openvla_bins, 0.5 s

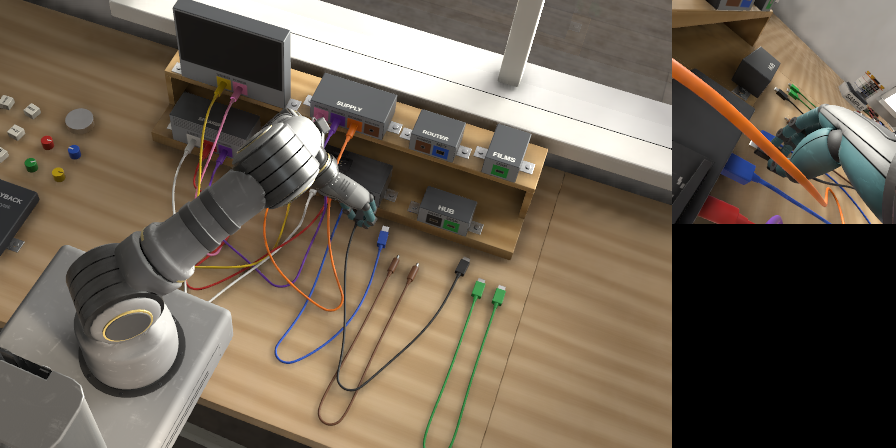R 36 -12 1614, 10 52 85, 85 40 -34, 9, tips 12 30 104, 21 52 106, 5 50 104. Base. Camera 2160, 4 -56 -83

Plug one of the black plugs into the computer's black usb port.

129 123 131 128 128 128 0 128 128 128 128 128 128 128 128 128 128 128 128
